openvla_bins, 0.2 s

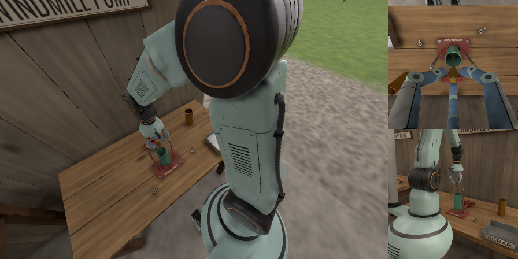R -173 55 609, 0 61 79, -99 13 -10, 31, tips 0 -24 147, 20 12 147, -21 12 146. Base. Camera 796, 0 -61 -79

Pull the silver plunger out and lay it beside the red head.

128 133 135 128 128 128 41 128 132 128 125 127 128 130 127 128 128 128 128
